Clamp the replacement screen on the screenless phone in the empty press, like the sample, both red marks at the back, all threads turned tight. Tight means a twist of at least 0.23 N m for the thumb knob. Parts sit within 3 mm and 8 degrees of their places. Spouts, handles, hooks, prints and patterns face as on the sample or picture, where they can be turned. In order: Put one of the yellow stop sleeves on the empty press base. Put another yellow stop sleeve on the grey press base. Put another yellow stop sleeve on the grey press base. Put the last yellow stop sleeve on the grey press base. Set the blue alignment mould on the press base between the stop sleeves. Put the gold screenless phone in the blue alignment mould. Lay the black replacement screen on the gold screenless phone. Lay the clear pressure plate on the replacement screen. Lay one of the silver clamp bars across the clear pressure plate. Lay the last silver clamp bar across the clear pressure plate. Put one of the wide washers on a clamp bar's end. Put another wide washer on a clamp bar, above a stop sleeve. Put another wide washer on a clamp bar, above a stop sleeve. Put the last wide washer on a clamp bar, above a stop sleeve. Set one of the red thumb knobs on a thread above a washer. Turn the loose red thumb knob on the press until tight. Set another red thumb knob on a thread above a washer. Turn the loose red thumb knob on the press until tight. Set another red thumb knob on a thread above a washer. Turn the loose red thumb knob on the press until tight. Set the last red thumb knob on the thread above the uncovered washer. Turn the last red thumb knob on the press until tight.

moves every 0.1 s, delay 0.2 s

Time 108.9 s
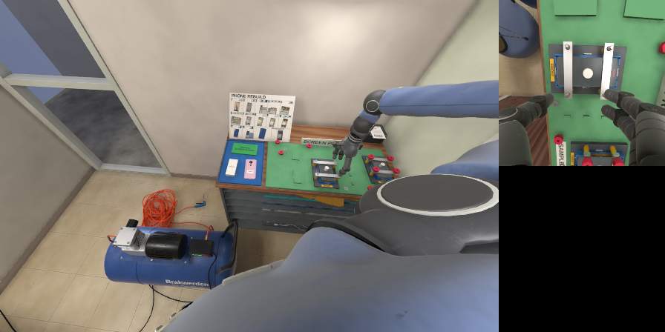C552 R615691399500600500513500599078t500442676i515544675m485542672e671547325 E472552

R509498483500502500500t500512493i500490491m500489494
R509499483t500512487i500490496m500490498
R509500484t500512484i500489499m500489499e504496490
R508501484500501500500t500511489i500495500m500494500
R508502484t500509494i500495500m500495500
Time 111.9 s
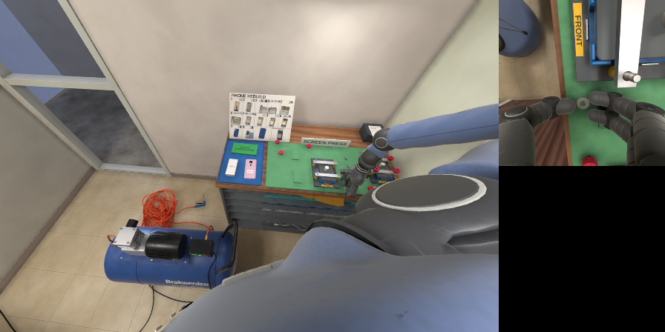C552 R628718379500600500521500598019t500479659i515520660m485520660e671548324 E472552

Rt500504500i500496500m500496500
Rt500505500i500495500
Rt500505500m500495500
Rt500504500i500495500m500495500
Rt500503500i500495500m500495500
Rt500499500i500501500m500501500
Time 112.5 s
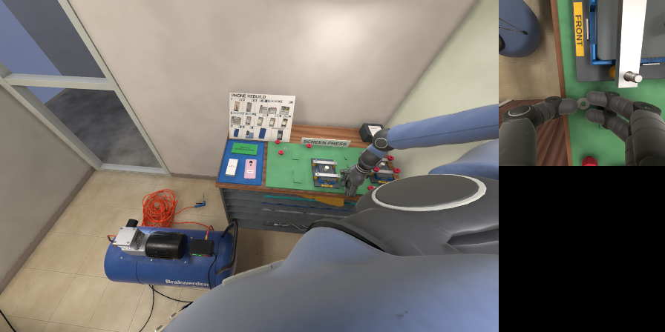C552 R628718379500600500521500598010t500483658i515515660m485516660e671548324 E472552

Rt500500498i500499499m500500499
Rt500502498m500499499
Rt500503499i500497499m500497499
hold
hold
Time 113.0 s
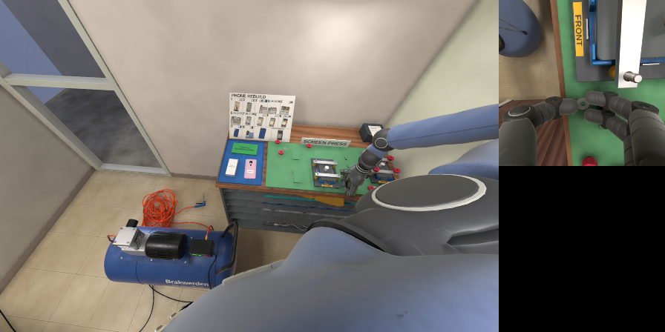C552 R628718379500600500521500598008t500483658i515514660m485515660e671548324 E472552

R499494498
R499489499500499500500
R499482499500497500500
R498478500500496500500
R495473501500495500500
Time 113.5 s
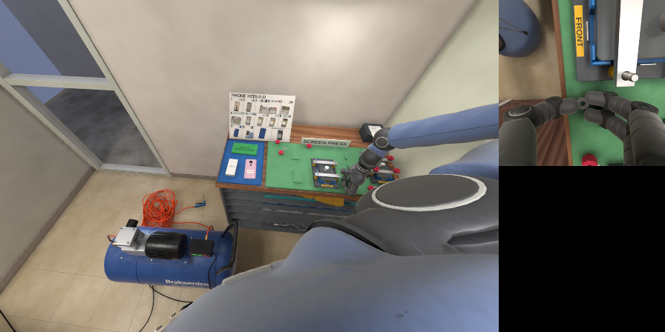C552 R627716379500600500519500598008t500483659i515514660m485514660e672546322 E472552

R489470504500494500500
R481470508500492500500
R472473513500491500500
R463482517499490500500
R456490520499490500500
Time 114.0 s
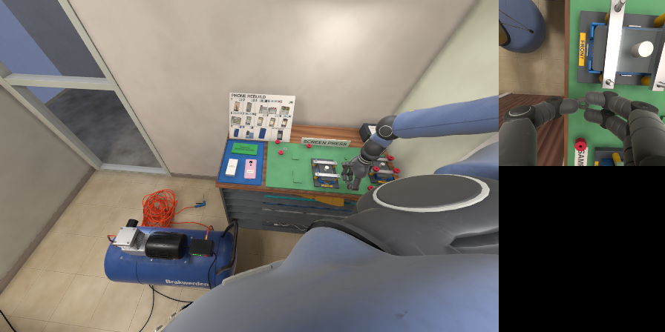C552 R621701382500600500508500600008t500483659i515514660m485514660e673542320 E472552

R451497522500490500500
R453500521500489499500
R460503516500490499500
R470504512500493500500
R483503506
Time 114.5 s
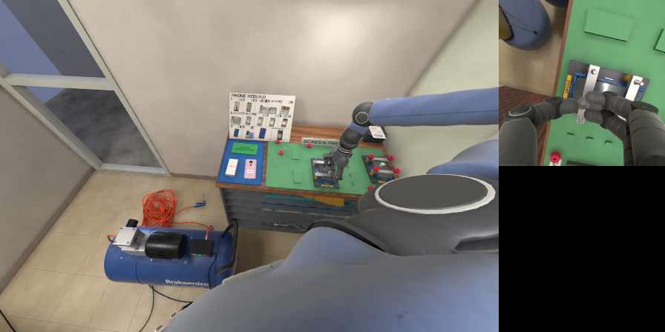C552 R598699393500600500488500599008t500483659i515514660m485514660e666557333 E472552

R494500501501499500500
hold
R501498498
hold
hold
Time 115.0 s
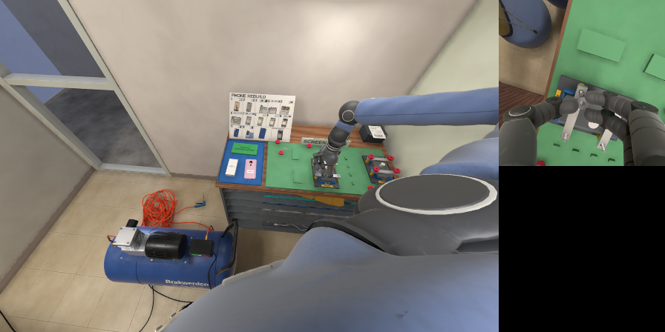C552 R592700395500600500483500599008t500483659i515514660m485514660e665560336 E472552

R495501497
R491502494
R492503495
R496502497
R499502498
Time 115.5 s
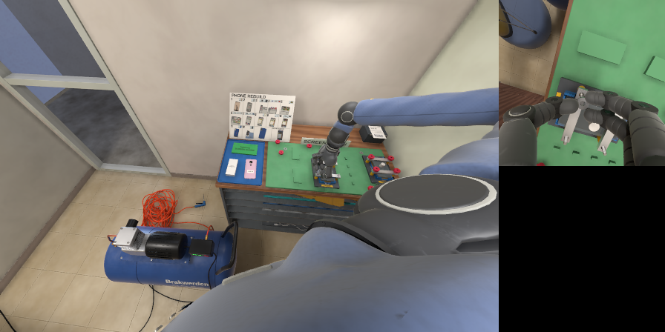C552 R590701394500600500483500599008t500483659i515514660m485514660e664561337 E472552

R500502499
R499503499
R499502499
R499501499
hold
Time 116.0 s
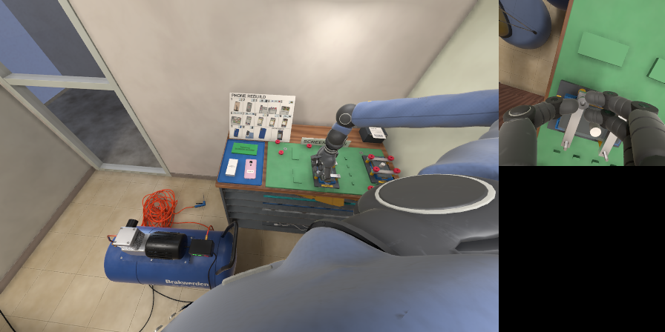C552 R590703394500600500483500599008t500483659i515514660m485514660e664562338 E472552

hold
R500498498
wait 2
R499502499
R499506499
R499506499
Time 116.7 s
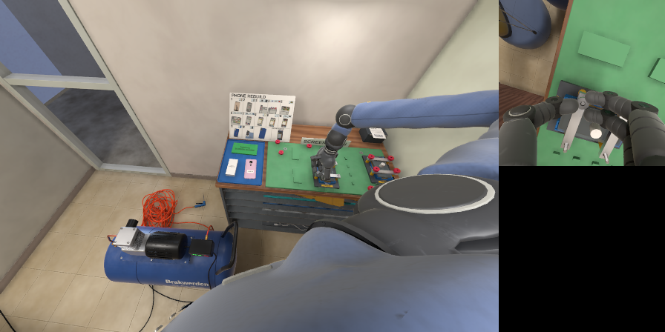C552 R590704394500600500483500599008t500483659i515514660m485514660e664562338 E472552

R500503499i500499500m500498500
Rt500501499m500499500
Rt500499500i500501500m500501500
Rt500497500i500502500m500502500
Rt500496500i500504500m500504500
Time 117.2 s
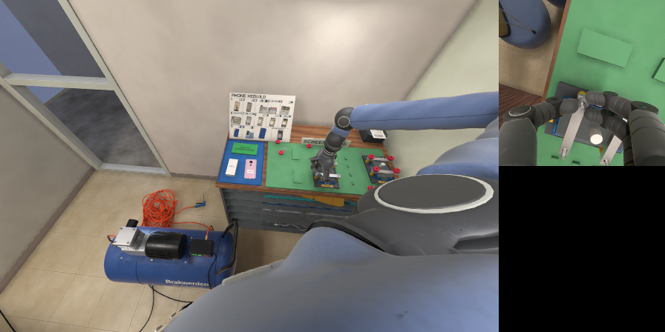C552 R590706394500600500483500599008t500483659i515514660m485514660e663563338 E472552

Rt500495500i500505500m500505500
Rt500497500
hold
hold
hold
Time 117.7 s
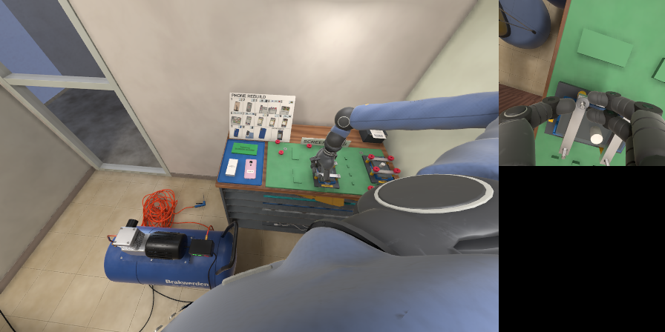C552 R590706394500600500483500599018t500478658i515519660m485520660e663563338 E472552

R500492498500499500500
R501486499500497500500
R507483503500495500500
R515483508500492500500
R526485515500489500500
R534490519500487500500
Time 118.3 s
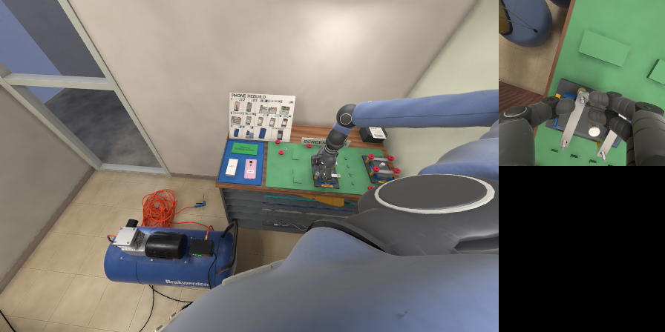C552 R592701395500600500478500598019t500478658i515519660m485520660e665559336 E472552

R539494523500485500500
R544497525500483500500
R546498527500482499500
R546498526500482499500
R546498526501482500500
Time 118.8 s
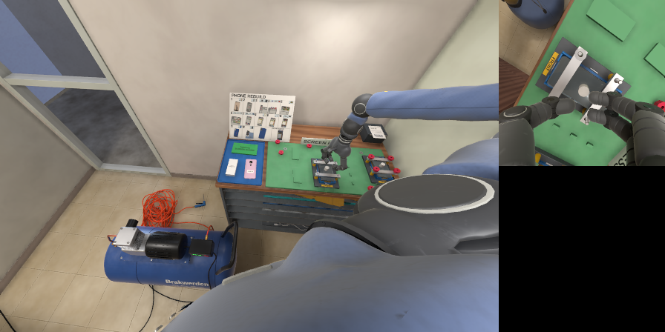C552 R613698408500600499452500588019t500478658i515519660m485520660e667555333 E472552

R546498527501483500500
R546498527501483499500
R545498526501482499500
R546498526501482499500
R547498526501482499500
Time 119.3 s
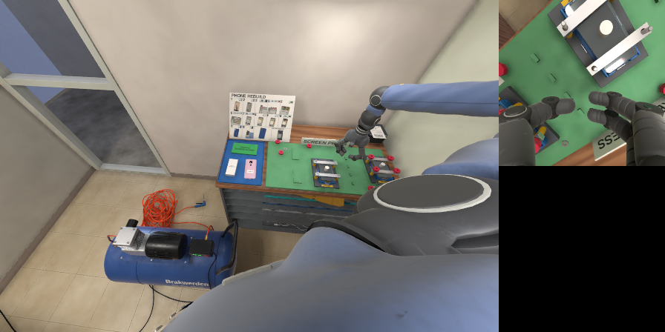C552 R637698423499600499426500567019t500478658i515519660m485520660e666556334 E472552

R546499526501483499500
R545501526500483499500e485519521
R543508525500482499500
R542516526501481499500
R529524516501485499500
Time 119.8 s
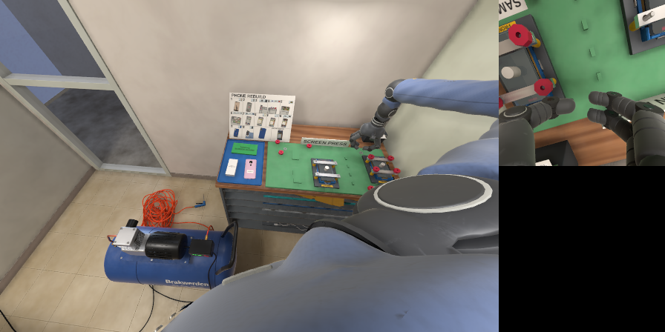C552 R661699437499600499409499541019t500478658i515519660m485520660e661564341 E472552

R513525506501489498500
R503515501501493498500
R500503498
hold
hold
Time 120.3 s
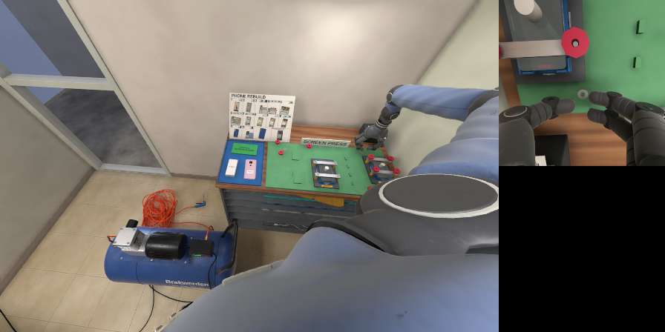C552 R672710444500600500402500520019t500478658i515519660m485520660e655572347 E472552

hold
hold
R499499500
hold
R498498498
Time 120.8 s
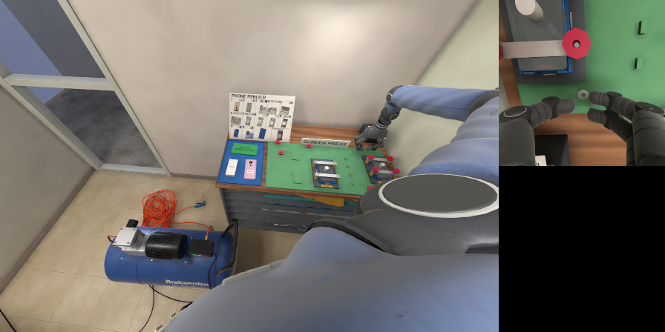C552 R673710444500600500402500520019t500478658i515519660m485520660e655572347 E472552

hold
R499498498
hold
R499502498
R499510497
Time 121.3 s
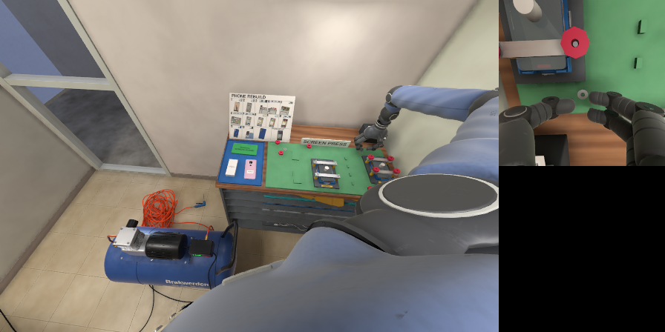C552 R672710444500600500402500520019t500478658i515519660m485520660e655572347 E472552

R499515497
R499516498
R500512498
R499507498
R499502498
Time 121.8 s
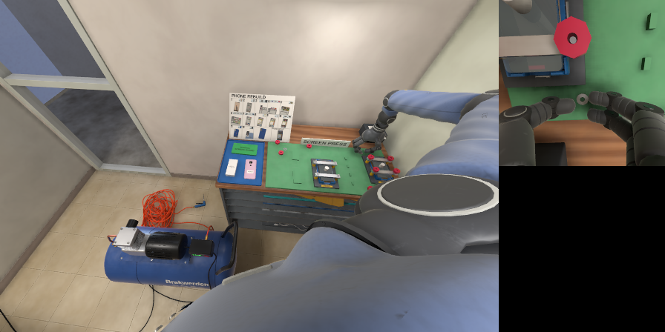C552 R672717444500600500402500520019t500478658i515519660m485520660e653577349 E472552

R499500498
hold
Ri500501500
hold
Rt500506500i500495500m500495500
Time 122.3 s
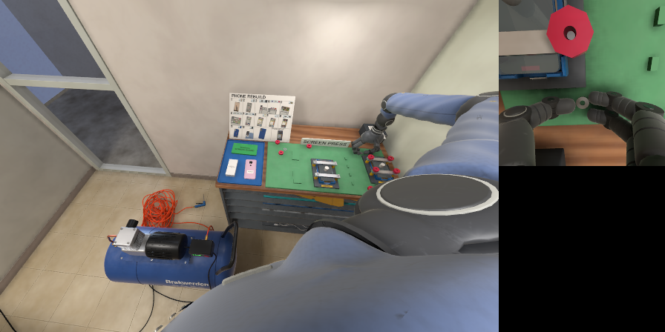C552 R672719444500600500402500520019t500478658i515519660m485520660e653577349 E472552

hold
hold
Rt500503500i500495500m500495500
Rt500503500i500495500m500495500
Rt500499500i500499500m500499500
Rt500501499i500499499m500499499
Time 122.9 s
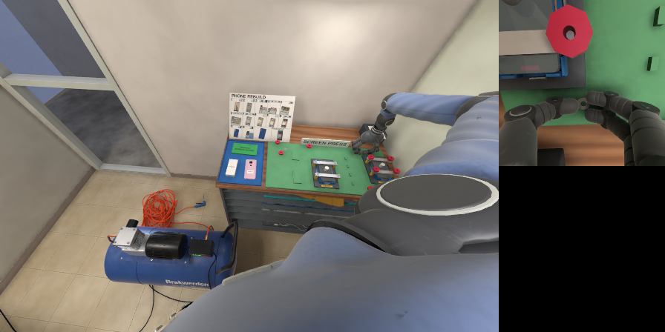C552 R672719444500600500402500520008t500484659i515515660m485515660e653577349 E472552

Rt500502498i500499498m500499498
Rt500503498i500497499m500497499
hold
hold
R500495498500501500500
R500490498
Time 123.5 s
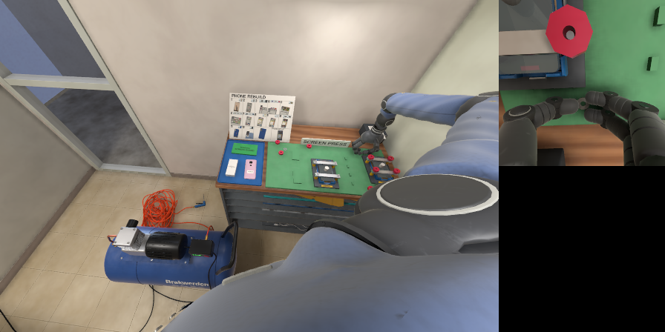C552 R672719444500600500402500520008t500484658i515514660m485514660e653577349 E472552

R499483498500503500500
R498477497500505500500
R495473496500507500500
R491470494500508500500
R484470490500509500500
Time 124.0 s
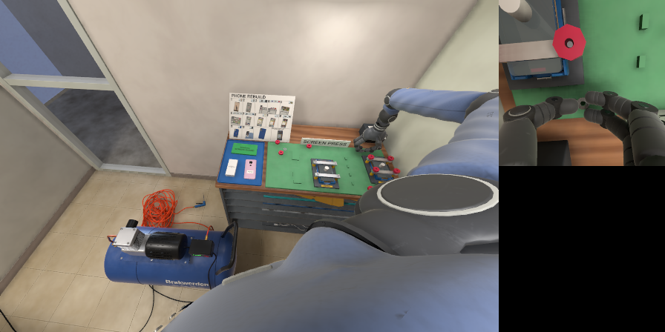C552 R671710443500600500404500527008t500483658i515514660m485514660e656572346 E472552

R476472486500510500500
R466480482500512501500
R459488478500513501500
R455494476500514501500
R454497476499514501500
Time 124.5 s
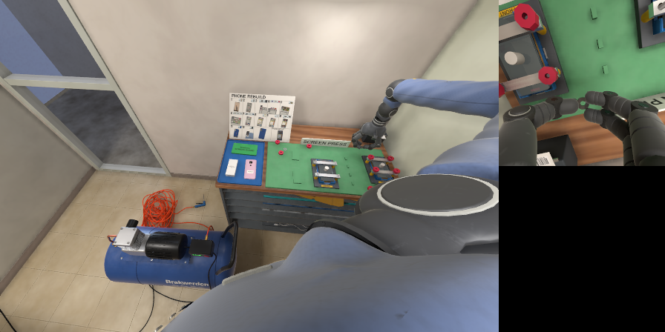C552 R657699436501600500411500546008t500483658i515514660m485514660e663561338 E472552

R453499475499514501500
R453499475500514501500
R454499474500514501500
R456500475499514501500
R462503479499512501500
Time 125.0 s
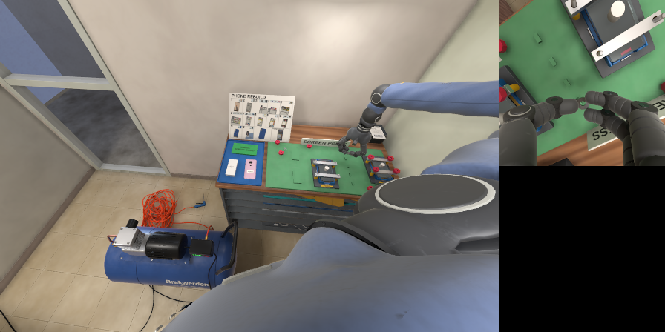C552 R632699423501600501426500568008t500483658i515514660m485514660e666557334 E472552

R471505485500509501500
R484503492
R495500496
hold
hold
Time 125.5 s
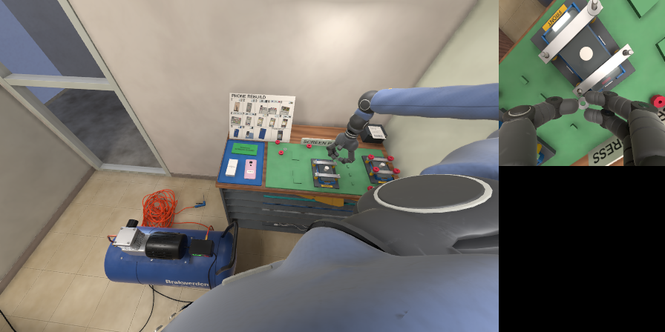C552 R620701416500600500436500577008t500483658i515514660m485514660e666558335 E472552

hold
hold
hold
R500497498
hold
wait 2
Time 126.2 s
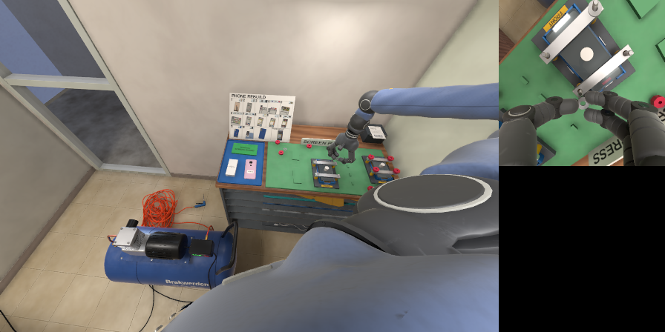C552 R620701416500600500436500577008t500483658i515514660m485514660e666558335 E472552

R496500494
R494502490
R495503491
R498503495
R500502498
R500502499
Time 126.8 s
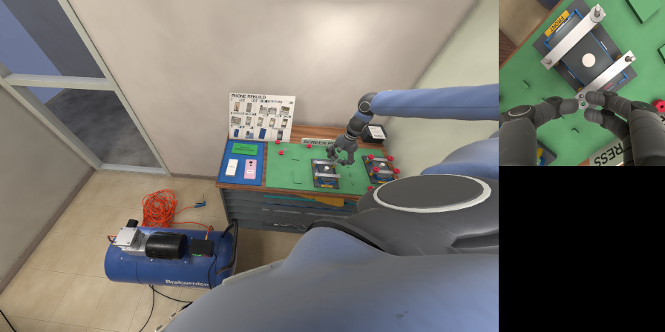C552 R619702414500600500436500577008t500483658i515514660m485514660e666558334 E472552

R499503499
R499503498
hold
Rt500502500i500497498m500497498
hold
